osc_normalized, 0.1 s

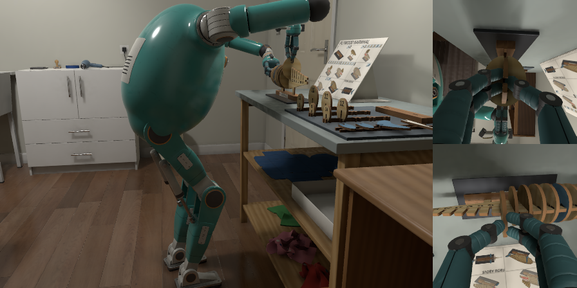R 477 -63 994, 3 9 -100, 22 97 10, 0, tips 0 -8 145, 12 10 146, -12 9 146. L 531 160 904, -20 -86 -47, 97 -23 1, 0, tips 0 9 145, 12 -8 146, -12 -8 146. Base. Camera -442 -1494 1017, 35 90 -24, 93 -37 -1

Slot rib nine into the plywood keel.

[-0.001, -0.004, -0.013, 0.000, 0.000, 0.000, 1.00, 0.000, 0.000, 0.000, 0.000, 0.000, 0.000, 0.000, 0.000, 0.000, 0.000, 0.000, 0.000, 0.000, 0.000, 0.000, 1.00, 0.000, 0.000, 0.000, 0.000, 0.000, 0.000, 0.000, 0.000, 0.000, 0.000, 0.000, 0.000]
